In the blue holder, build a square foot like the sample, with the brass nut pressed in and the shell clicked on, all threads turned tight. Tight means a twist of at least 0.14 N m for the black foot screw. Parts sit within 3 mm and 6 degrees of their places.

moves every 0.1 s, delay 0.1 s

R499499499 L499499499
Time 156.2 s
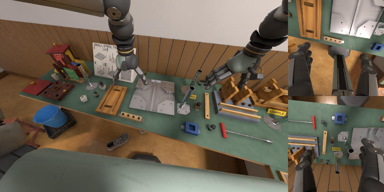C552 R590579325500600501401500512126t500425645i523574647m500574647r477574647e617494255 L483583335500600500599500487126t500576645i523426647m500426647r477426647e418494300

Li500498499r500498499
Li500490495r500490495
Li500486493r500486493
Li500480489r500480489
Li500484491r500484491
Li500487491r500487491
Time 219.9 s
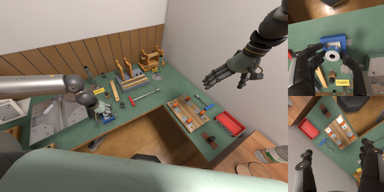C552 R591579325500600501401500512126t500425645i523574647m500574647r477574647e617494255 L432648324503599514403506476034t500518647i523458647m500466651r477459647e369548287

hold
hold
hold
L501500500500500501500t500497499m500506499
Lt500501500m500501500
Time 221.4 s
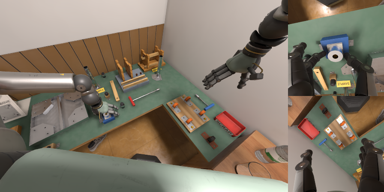C552 R590579325500600501401500512126t500425645i523574647m500574647r477574647e617494255 L434650325498599512403500476049t500532645i523414640m500465648r477416642e374547294

Lr500490492
Li500493494m500503500
Lm500502500r500494495
Lt500496500m500505500
Lm500505500
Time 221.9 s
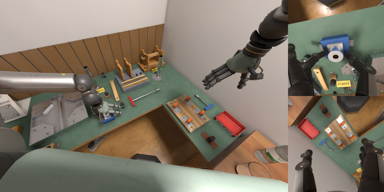C552 R591579325500600501401500512126t500425645i523574647m500574647r477574647e617494255 L435650325497599512403500476053t500535645i523399630m500464647r477399630e375547294

Lt500496500m500505500
Lt500495500m500505500
Lm500505500
Lt500496500m500505500
Lt500496500m500505500
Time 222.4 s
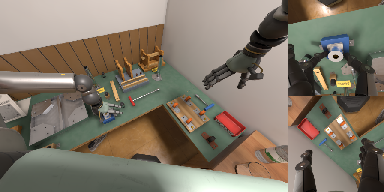C552 R591579325500600501401500512126t500425645i523574647m500574647r477574647e617494255 L435650325497599512403500476043t500531645i523398629m500470647r477397629e375547294

Lt500496500m500505500
Lt500496500m500501500
Lt500487497i500501501m500521493r500502502
Lt500474490i500503503m500540480r500504504
Lt500464481i500505504m500552465r500506505
Li500506505m500550467r500506505
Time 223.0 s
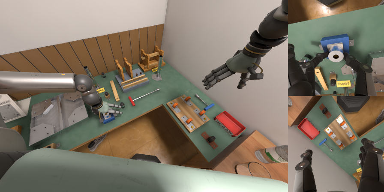C552 R591579325500600501401500512126t500425645i523574647m500574647r477574647e617494255 L435650325497599512403500476032t500526645i523399630m500476646r477398630e375547294

Lt500463481i500506505m500551466r500506505
Lt500464482i500506505r500506505
Li500507505m500552466r500507505
Li500507504r500507505
Li500507504
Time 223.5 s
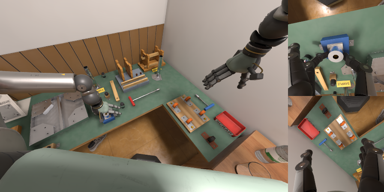C552 R591579325500600501401500512126t500425645i523574647m500574647r477574647e617494255 L434650325497599512403500476031t500525644i523407637m500476646r477407637e375547294

L500501499i500507504r500505503
L500502499i500507504r500503502
L500504499
L500506499i500506503r500502501
L500508498i500505503r500501500
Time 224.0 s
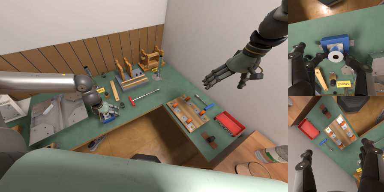C552 R590579325500600501401500512126t500425645i523574647m500574647r477574647e617494255 L434651325497599512403500476031t500525644i523417642m500476646r477413641e375548295

L500510498e504502505
L500510498r500501501
L500511498r500504502
L500511498m500551467r500503502
Lr500499499
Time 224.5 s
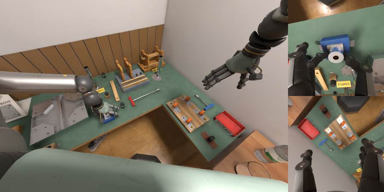C552 R590579326500600501401500512126t500425645i523574647m500574647r477574647e617494256 L434652326497599513403500476030t500525644i523422645m500477645r477415643e375548296

Lm500550468r500500499
hold
hold
L499507498r500504502
L499505498
L499502498
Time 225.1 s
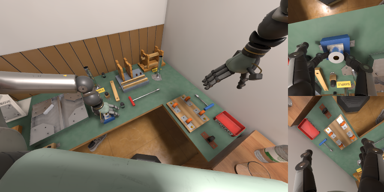C552 R590579326500600501401500512126t500425645i523574647m500574647r477574647e617494256 L434652326497599513403500476031t500526644i523422645m500477645r477418643e375548296

L500499498
L500498498
L500496498
L500495499
L500494499
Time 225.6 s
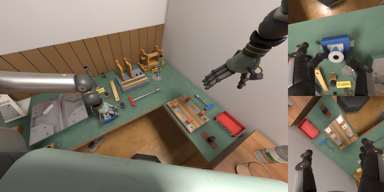C552 R591579325500600501401500512126t500425645i523574647m500574647r477574647e617494255 L435651325497599512403500476031t500525644i523422645m500477645r477422645e375547294

hold
hold
hold
L500499499
hold
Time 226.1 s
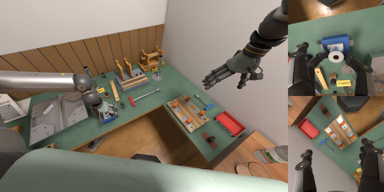C552 R591579325500600501401500512126t500425645i523574647m500574647r477574647e617494255 L435649325497599512403500476031t500525644i523422645m500477645r477422645e375547294

L500501499
L500503499
L500503499
L500502499
hold
hold
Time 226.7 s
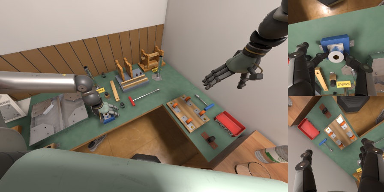C552 R591579325500600501401500512126t500425645i523574647m500574647r477574647e617494255 L435651325497599512403500476031t500525644i523422645m500477645r477422645e375547295

hold
L500500499t500480493m500529488
Lt500501500m500501500
Lm500500501
L500497499
L500486499t500500499m500500499
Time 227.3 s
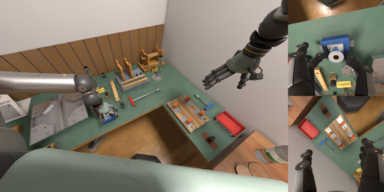C552 R591579325500600501401500512126t500425645i523574647m500574647r477574647e617494255 L435651325497599512403500476035t500528644i523422645m500475646r477422645e375548295

L499474502500499500500m500500499
L496468513499496500500t500504500i500498499m500496499r500498499
L493471524498492500500t500509501i500487493m500491501r500487493e505484503
L490482536497488499500t500510501i500486492m500489501r500484491e510488509
L488494544497485499500i500486492r500485491e513494514
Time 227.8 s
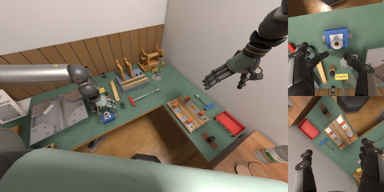C552 R591579325500600501401500512126t500425645i523574647m500574647r477574647e617494255 L433639330497599511405500470041t500530644i523419644m500472646r477419644e374542294

L487499548497485499500t500505500i500488492r500488492
L487500548497485499500i500490492r500491493
L487499546498485499500i500494495
L487499545499485499500r500496496
L488499540499486498500i500496496
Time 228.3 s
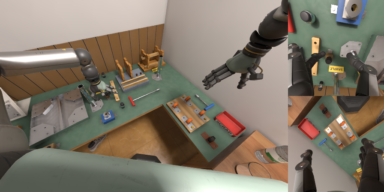C552 R590579325500600501401500512126t500425645i523574647m500574647r477574647e617494254 L426637355498600503417500444056t500538645i523403634m500464646r477400632e383541302

L489500535499488498500r500498498e522501518
L492504526499491499500i500496496
L495508517500494500500i500496496r500497498
L497506507i500496496r500496496
Lr500497497
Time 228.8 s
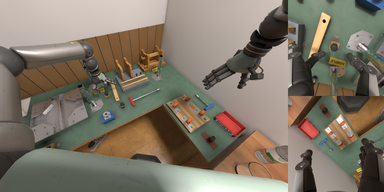C552 R590579325500600501401500512126t500425645i523574647m500574647r477574647e617494254 L422639372500600499430500429057t500538645i523402634m500464646r477400632e392542310

L500499499
hold
L500501499500498500500t500498500i500495495m500502500
L501510501500490500500t500495500m500505500
L502520502500484500500
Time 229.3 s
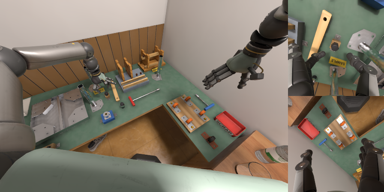C552 R590578325500600501401500512126t500425645i523574647m500574647r477574647e617494254 L421640373500600500431500428057t500538645i523403634m500464646r477397629e392543310

L502524501500486500500t500495500m500505500
L502523500500492500500t500495500m500504500
L501520499501497500500t500491499i500496497m500514497r500502502
L500514499t500499500i500495496m500501500r500500501
L500506499t500495499m500507499
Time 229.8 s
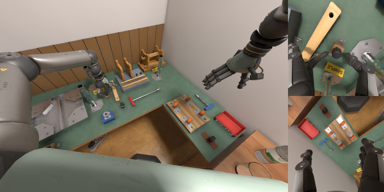C552 R590578325500600501401500512126t500425645i523574647m500574647r477574647e617494254 L422652374500600500446500416042t500531645i523402633m500472646r477397629e395550312

Lt500501500m500495501
hold
Lt500502501r500499499
Lt500500501m500501501
Lt500496501m500504501
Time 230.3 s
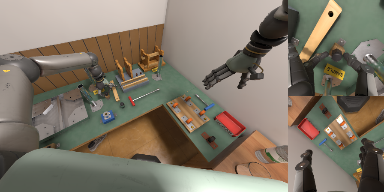C552 R590578325500600501401500512126t500425645i523574647m500574647r477574647e617494254 L422654374500600500446500416040t500530645i523399630m500472646r477399630e395551312

L499499499
Lt500495500m500505500
Lt500494500m500506500
Lt500494500m500506500
Lt500494500m500506500
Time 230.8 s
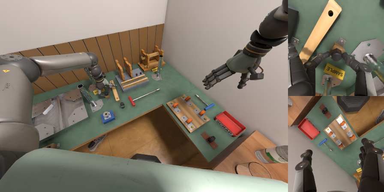C552 R590578325500600501401500512126t500425645i523574647m500574647r477574647e617494254 L422654374500600500446500416028t500524645i523399630m500478647r477399630e395551312

Lt500494500m500506500
Lt500497499m500506498r500499499
Lt500493497i500501501m500513495r500501501
Lt500488495i500505504m500520491r500505504
Lt500487495i500508506m500520492r500507506
Lt500486495i500507506m500520492r500507506
L500497498i500506505r500506505
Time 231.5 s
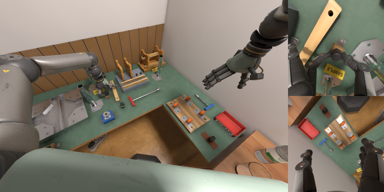C552 R590578325500600501401500512126t500425645i523574647m500574647r477574647e617494254 L422654374500600500446500416021t500521645i523403634m500482647r477403634e395551312

L500495498i500507504r500506504
L500493499
L500491499
L500487499i500499499r500504503
L500483500r500505503e503490501
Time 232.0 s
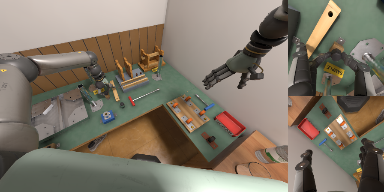C552 R590578325500600501401500512126t500425645i523574647m500574647r477574647e617494254 L422651374500600500446500416021t500521645i523415643m500482647r477411640e394550312

L500479500
L501479499r500501500
L501486498r500501500
Lr500502501
Lr500504502
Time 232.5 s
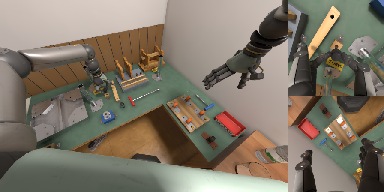C552 R590578325500600501401500512126t500425645i523574647m500574647r477574647e617494254 L422642374500600501446500416021t500521645i523416643m500482647r477415642e393545311

hold
hold
L500499499r500503501
L500492498500499500500
L501481495
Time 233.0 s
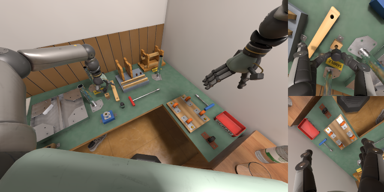C552 R590578325500600501401500512126t500425645i523574647m500574647r477574647e617494254 L422642374500600500446500416021t500521645i523416643m500482647r477420644e393545311

L504476485500496500500r500502501e493485493
L507480469500491500500e485483486
L510487457500488499500e480489482
L512494453500487499500
L512498453499487500500e484499485
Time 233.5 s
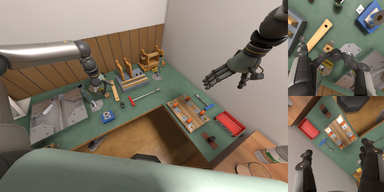C552 R590578325500600501401500512126t500425645i523574647m500574647r477574647e617494254 L425633360500600501458501409021t500521645i523416643m500482647r477422645e386538304

L512500452499487500500e487496486
L512499453500487500500e486498485
L512499454500488499500e487503486
L511499458499489499500e490502489
L509499463499490500500
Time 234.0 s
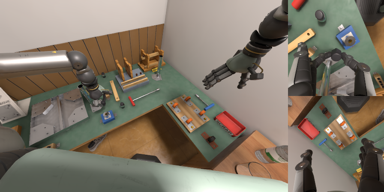C552 R590579325500600501401500512126t500425645i523574647m500574647r477574647e617494255 L432633335500600501481501402021t500521645i523416643m500482647r477422645e376538295

L507503472499492500500
L505509482499495499500
L502510491500497500500
L501505496500499500500
L500500499
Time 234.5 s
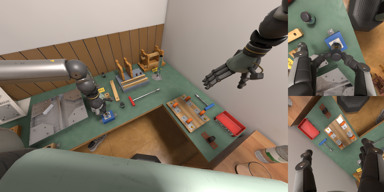C552 R591578325500600501401500512126t500425645i523574647m500574647r477574647e617494255 L434636325500600500492500400021t500521645i523416643m500482647r477422645e374540293

hold
hold
hold
L500502499
L500505499
L500506499
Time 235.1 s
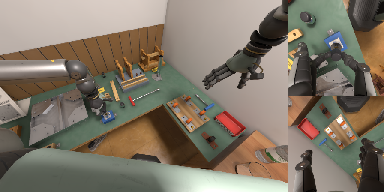C552 R591578325500600501401500512126t500425645i523574647m500574647r477574647e617494255 L434637325500600500491500400021t500521645i523416643m500482647r477423645e374540293

L500505499
L501504499
L501503499
L500503499
L500503499
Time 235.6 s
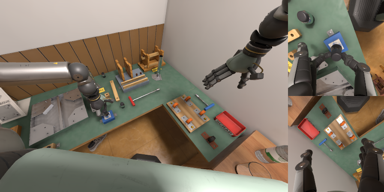C552 R591578325500600501401500512126t500425645i523574647m500574647r477574647e617494255 L434640325500600500491500400021t500521645i523416643m500482647r477423645e374542293

hold
hold
hold
L500502499
L500505499
L500505499
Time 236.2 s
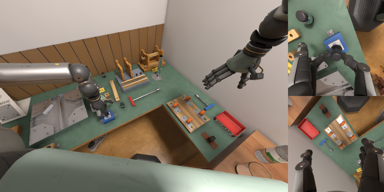C552 R591578325500600501401500512126t500425645i523574647m500574647r477574647e617494255 L434641325500600500491500400021t500521645i523416643m500482647r477423645e375542294

L500503499
L500502499
L500501499
L500500499
hold
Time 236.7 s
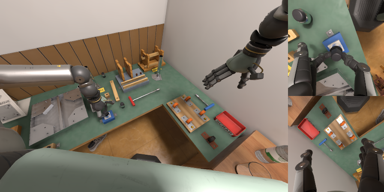C552 R590578325500600501401500512126t500425645i523574647m500574647r477574647e617494255 L434643325500600500491500400021t500521645i523416643m500482647r477423645e375543294

hold
L500500499500525500500t500485494m500522491
L500500499500549500500t500484494e503495503
L500500499500559500500
L500500500500560500500m500523490
L500500499500561500500e502498502
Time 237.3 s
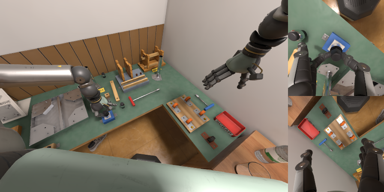C552 R590579325500600501401500512126t500425645i523574647m500574647r477574647e617494255 L434644325500600500439500421021t500521645i523416643m500482647r477422645e375542294

L499500500500560500500
L499500500500559500500e504495503
L500500499500560500500
L500500499500559500500
L499500499500560500500e501496501
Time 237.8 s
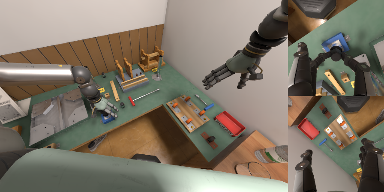C552 R590579325500600501401500512126t500425645i523574647m500574647r477574647e617494255 L435644325500600500402500520021t500520645i523416643m500482646r477422645e376541295

L499500500501560500500e500501500
L500500500501560500500
L500500499500559500500
L499500500500559500500
L499500500500559500500
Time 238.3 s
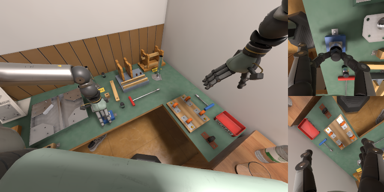C552 R591578325500600501401500512126t500425645i523574647m500574647r477574647e617494255 L435644325500600500476500597021t500520645i523416643m500481647r477422645e376540295

L499500499501560500500e503496502
L500500499501560500500
L500500500501560500500e499505500
L499500500500559500500
L499500500500560500500
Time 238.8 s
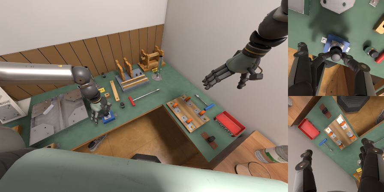C552 R590579325500600501401500512126t500425645i523574647m500574647r477574647e617494255 L435644325500600500576500565021t500520645i523416643m500481646r477422645e376540295

L500500499501560500500e503496502
L500500499501561500500
L499500500500559500500
L499500500500555500500
L500500499500535500500e502496502
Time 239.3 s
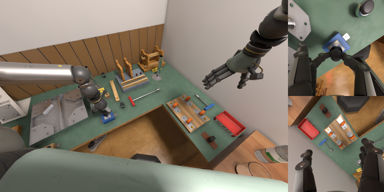C552 R590579325500600501401500512126t500425645i523574647m500574647r477574647e617494255 L434644325500600500595500470021t500520645i523416643m500481647r477422645e376540295

L500500499500513500500
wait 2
Lt500489496i500496497m500518493
Lt500496499i500499499m500506498
L500500500500499500500t500501500i500499500m500499500
L500500500500496500500
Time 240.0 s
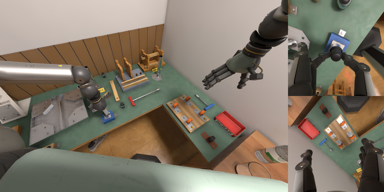C552 R591579325500600501401500512126t500425645i523574647m500574647r477574647e617494255 L434644325500600500575500434022t500521645i523417644m500481647r477422645e376539295

L500500499500483500500m500499500
L500500499500468500500t500501500m500499500
L500500499500455500500t500503500i500496498m500497500r500495498
L500500499500446500500t500507500i500492495m500493500r500489494e499502500
L500499499501440500500t500508500i500491494m500493500r500486492
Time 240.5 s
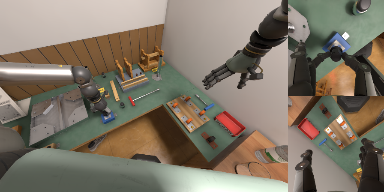C552 R591579325500600501401500512126t500425645i523574647m500574647r477574647e617494255 L434644325500600500596500471027t500523645i523415643m500478647r477422645e376540295

L500499499500439500500i500488491r500483489
L500499499500439500500t500502500m500499500r500487491e501503501
L500499499500441500500t500499500i500495496r500489492
L501499499500441500500i500496497
L500500499500440500500i500496497r500496496e500502501
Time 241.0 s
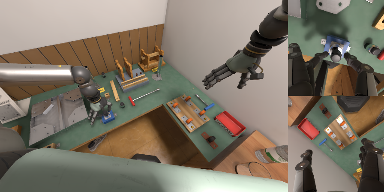C552 R591578325500600501401500512126t500425645i523574647m500574647r477574647e617494255 L434644325500600500567500574040t500530645i523404635m500472647r477402633e375542294

L500500500500440500500
L500499500500440500500i500496496
L500499499500440500500e501504501
L500499499500440500500i500496496
L500500499500439500500i500498498e502501502
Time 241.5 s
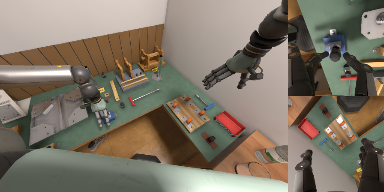C552 R591579325500600501401500512126t500425645i523574647m500574647r477574647e617494255 L434644325500600500463500593038t500529645i523401633m500473647r477398629e375544294

L500500499500441500500
L501499499500441500500
L500499499500440500500i500498498
L499499499500440500500e500502500
L500499499500439500500
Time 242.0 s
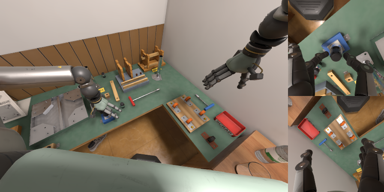C552 R591579325500600501401500512126t500425645i523574647m500574647r477574647e617494255 L434644325500600500400500507038t500529645i523403634m500473647r477398629e374546294

L501499499500440500500
L500499499500441500500e500500501
L500499499500440500500
L500500499500443500500
L500500498500465500500
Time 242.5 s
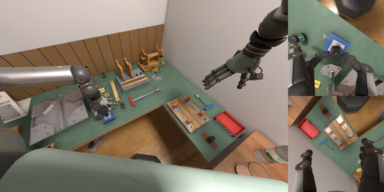C552 R590579325500600501401500512126t500425645i523574647m500574647r477574647e617494255 L434644325500600500451500413038t500529645i523404635m500473647r477398629e374547294

hold
hold
hold
L500499499500495500500t500496500i500493494m500504500
L500499499500490500500t500495500m500506500
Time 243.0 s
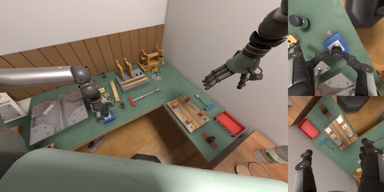C552 R591579325500600501401500512126t500425645i523574647m500574647r477574647e617494255 L434644325500600500480500402038t500529645i523405635m500473647r477398629e374548294

L500499499500492500500t500495500
Lt500495500m500506500
L500499499500501500500t500495500m500506500
Lt500495500m500506500
Lt500499500m500502500
